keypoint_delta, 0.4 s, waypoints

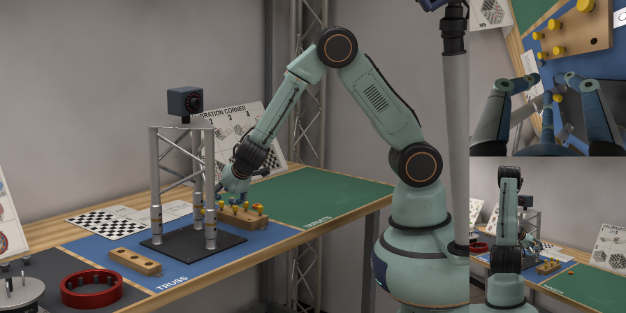R -30 586 1819, -29 68 67, -18 65 -74, 29, tips 0 -23 147, 19 11 147, -20 12 147. Base. Camera 698, 0 25 97, 100 1 0

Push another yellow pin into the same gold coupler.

R495479553548566449527539428m500500500
